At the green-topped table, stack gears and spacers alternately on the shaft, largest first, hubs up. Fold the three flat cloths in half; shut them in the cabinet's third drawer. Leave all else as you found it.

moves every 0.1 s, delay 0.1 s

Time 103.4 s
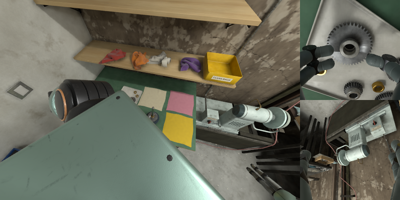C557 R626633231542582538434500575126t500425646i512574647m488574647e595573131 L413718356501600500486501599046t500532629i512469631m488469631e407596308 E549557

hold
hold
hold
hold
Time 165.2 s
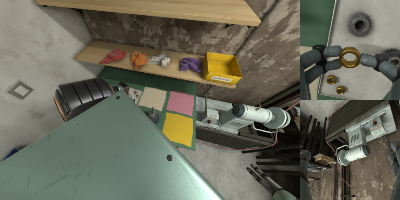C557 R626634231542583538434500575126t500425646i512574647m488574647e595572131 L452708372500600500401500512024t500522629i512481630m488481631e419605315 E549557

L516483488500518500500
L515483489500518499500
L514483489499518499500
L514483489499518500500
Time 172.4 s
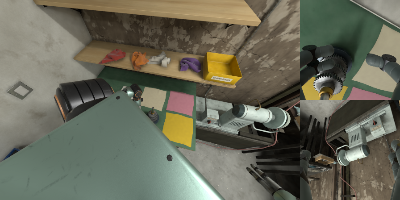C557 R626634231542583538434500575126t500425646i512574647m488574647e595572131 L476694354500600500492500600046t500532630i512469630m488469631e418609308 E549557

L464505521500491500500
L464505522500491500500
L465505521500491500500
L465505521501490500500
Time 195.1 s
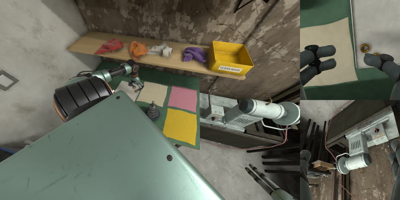C557 R626635231542583538434500575126t500425646i512574647m488574647e591577130 L473672389500600500412500547040t500529630i512472631m488472631e422593331 E549557

R499518499e500520500 L499518499e501520500
R499518499e502517500 L500517499e500519500
R500519499e500520500 L500519499e501521500
R500519499e500521500 L499519499e501521500
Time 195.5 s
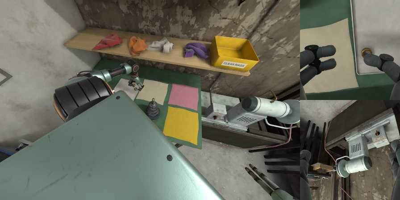C557 R626635231542583538434500575126t500425646i512574647m488574647e591577130 L473672389500600501412500547040t500529630i512472631m488472631e422593331 E549557

R500518499e502518500 L499517499e500519501
R499518499e501519500 L500518499e500520500
R499519499e501519500 L500519499e501521500
R499518499e502517500 L499518500e500519500
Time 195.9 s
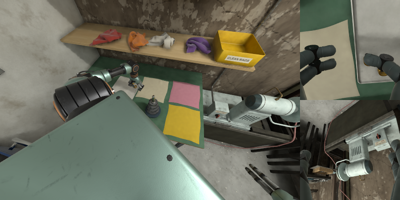C557 R626635231542583538434500575126t500425646i512574647m488574647e592577130 L473672389500600500412500547040t500529630i512472631m488472631e422593331 E549557

R499517499e507509500 L499516499e499518501
R500512499e513495501 L499511499e498513502
R500506499e509495501 L499505499e499507502
R499501499
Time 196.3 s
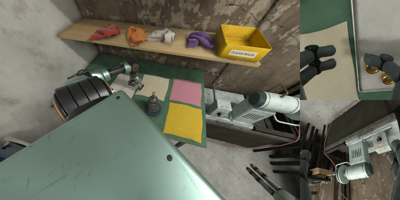C557 R626634231542583537434500575126t500425646i512574647m488574647e595572131 L472670389500600501412499547040t500529630i512472631m488472631e421592331 E549557

hold
hold
hold
L500500500
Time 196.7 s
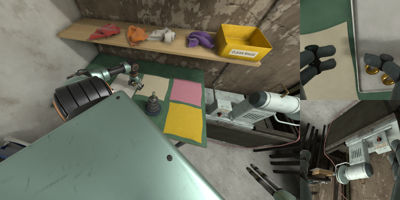C557 R626634231542583538434500575126t500425646i512574647m488574647e595572131 L472670389500600501412500547040t500529630i512472631m488472631e421592332 E549557

L497500506500498500500
L492501517500494500500
L489502526500492500500
L488502529500492500500
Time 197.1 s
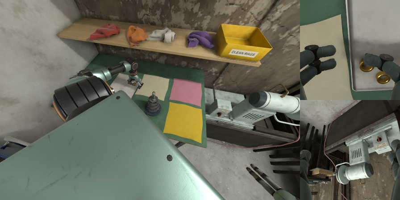C557 R626634231542583538434500575126t500425646i512574647m488574647e595572131 L470671394500600500409500542040t500529630i512472631m488472631e423594332 E549557

L488501529500491500500
L488501528500491500500
L489502525500493500500
L491501519501496501500
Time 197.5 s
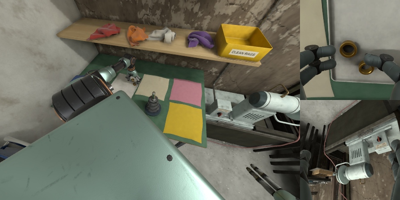C557 R626634231542583538434500575126t500425646i512574647m488574647e595572131 L465672407500600499405501530040t500529630i512472631m488472631e432597336 E549557

L493501515501497501500
L493501515501497500500
L493502515
L493501514501498500500
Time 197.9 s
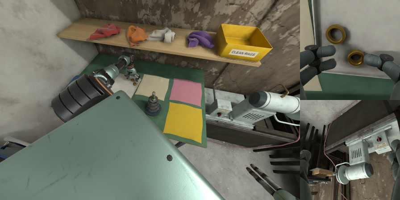C557 R626634231542583538434500575126t500425646i512574647m488574647e595572131 L462673415500600499403500525040t500529630i512472631m488472631e440598340 E549557

L495500511
hold
L499500500500500501500
L499499499
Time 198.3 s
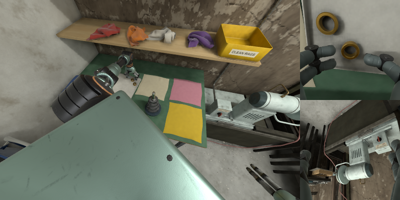C557 R626634231542583538434500575126t500425646i512574647m488574647e595572130 L460673418500600500403500524040t500529630i512472631m488472631e445597342 E549557

hold
L499502499
L499507500
L499510500
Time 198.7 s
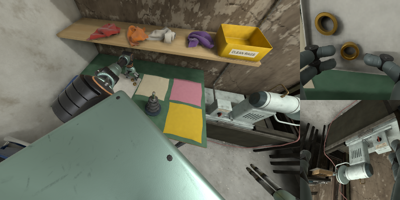C557 R626634231542583538434500575126t500425646i512574647m488574647e595572131 L460674419499600500403500524040t500529630i512472631m488472631e446597343 E549557

L500509499
L500507499
L500506499
L500504499
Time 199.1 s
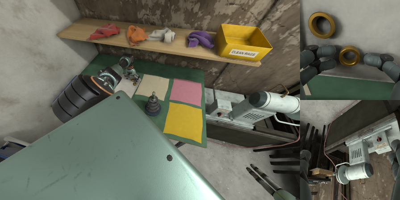C557 R626634231542583538434500575126t500425646i512574647m488574647e595572131 L460679419499600500403500524040t500529630i512472631m488472631e449597343 E549557

hold
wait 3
Lt500494500i500505500m500505500
hold
Li500505500m500505500
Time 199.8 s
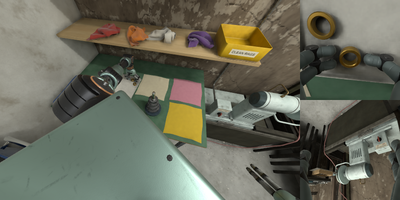C557 R626634231542583538434500575126t500425646i512574647m488574647e595572131 L460679419500600500403500524038t500528630i512473630m488473630e450597344 E549557

Li500505500m500505500
Li500505500m500505500
Lt500498500i500505500m500505500
L500500499500500499500t500502500i500505500m500505500
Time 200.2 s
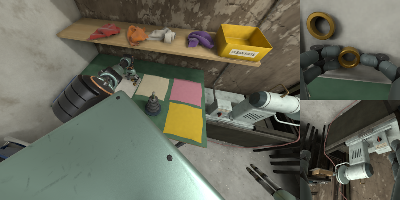C557 R626634231542583538434500575126t500425646i512574647m488574647e595572131 L460679419499600500403499524027t500523630i512479630m488479630e450597344 E549557

Lt500500499i500500499m500500499
Lt500498498i500501499m500501499
Lt500495498i500501499m500501499
Li500502499m500502499
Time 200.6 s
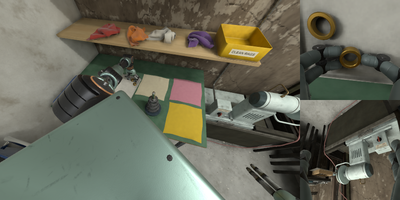C557 R626634231542583538434500575126t500425646i512574647m488574647e595572131 L460680419500600500403500524026t500524629i512481630m488481630e450597344 E549557

Lt500495499i500504499m500504499
hold
hold
L499496499i500504499
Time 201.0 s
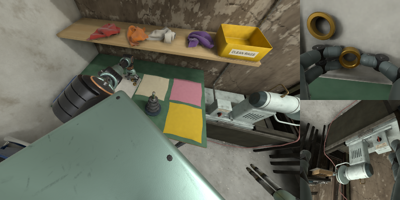C557 R626634231542583538434500575126t500425646i512574647m488574647e595572131 L460680419500600500403500524024t500522629i512481630m488481630e450597344 E549557

L499491499
L499486500
L499485499
L501487495
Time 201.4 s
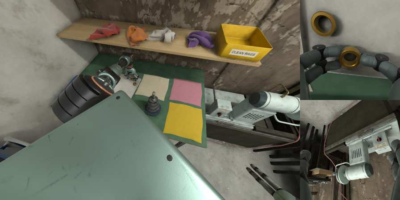C557 R626634231542583538434500575126t500425646i512574647m488574647e595572130 L460676419500600500403500524024t500522629i512481630m488481630e447597343 E549557

L503490490500501500500
L507493480501503500500
L511495471501504500500
L512495468500508500500
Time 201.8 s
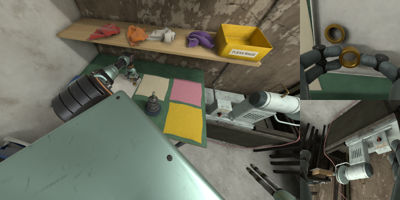C557 R626634231542583538434500575126t500425646i512574647m488574647e595572130 L463672412500600501404499527024t500522629i512481630m488481630e439597339 E549557

L513494469499511500500
L513495471499513499500
L513496474499513499500
L512496476499512500500
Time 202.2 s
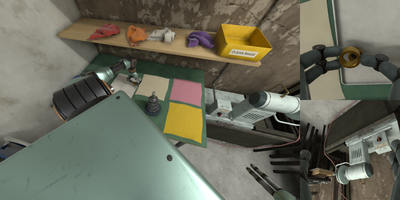C557 R626634231542583538434500575126t500425646i512574647m488574647e595572131 L468671399500600501410499543024t500522629i512481630m488481630e427596334 E549557

L510496479500510500500
L508497483500508499500
L507497486500507499500
L506498489500506500500
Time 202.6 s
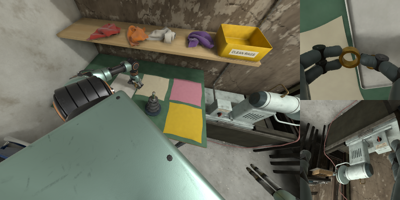C557 R626634231542583538434500575126t500425646i512574647m488574647e595572131 L473670391500600501417500555024t500522629i512481630m488481630e423594332 E549557

L504499492499504500500
L502499496
hold
hold
